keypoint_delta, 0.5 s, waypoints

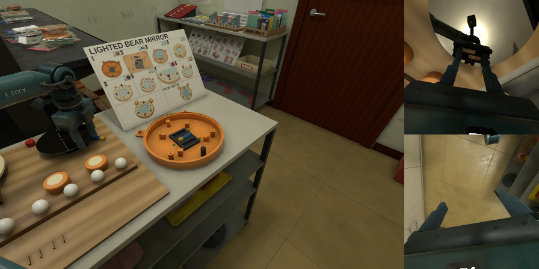R 415 240 112, 0 100 0, -95 0 30, 110. L -367 408 479, 0 100 0, 16 0 99, 50. Base. Head 17 39. Camera 448, 0 63 78, 100 0 0

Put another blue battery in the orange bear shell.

R500500500 L511472510499501499501501499 B500500500 E500500
